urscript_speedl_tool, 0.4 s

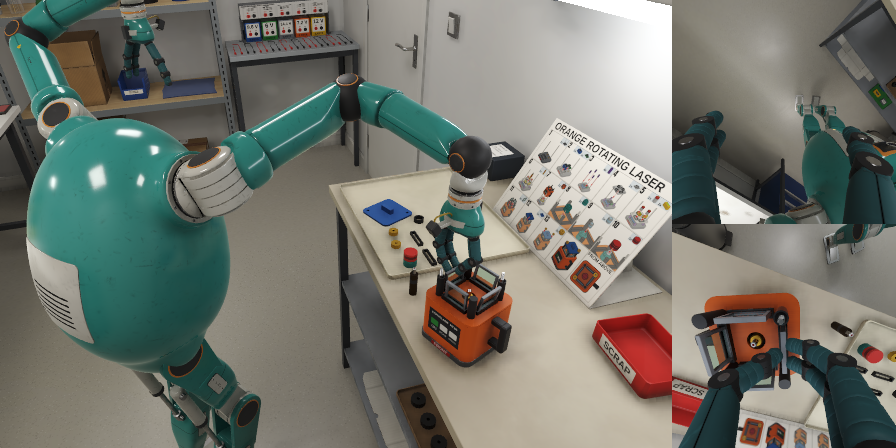R 215 611 760, 0 100 -1, -59 0 81, 2, tips 0 -10 145, 12 9 147, -12 9 147. L -510 382 1313, 0 100 0, 82 0 -57, 126, tips 0 75 145, 12 -74 147, -12 -74 147. Base. Camera 772, -2 55 83, 100 3 0

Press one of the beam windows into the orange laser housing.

speedl(in_tool([0.000, 0.001, 0.000, 0.00, 0.00, 0.00]), a=5) # right
rq_move(233) # right
set_thumb([0.000, -0.021, 0.003]) # right
set_index([0.000, 0.018, 0.002]) # right
set_middle([0.000, 0.020, 0.002]) # right
speedl(in_tool([0.000, 0.000, 0.000, 0.00, 0.00, 0.00]), a=5) # left
rq_move(0) # left
set_thumb([0.000, 0.000, 0.000]) # left
set_index([0.000, 0.000, 0.000]) # left
set_middle([0.000, 0.000, 0.000]) # left
set_base([0.000, 0.000, 0.000])
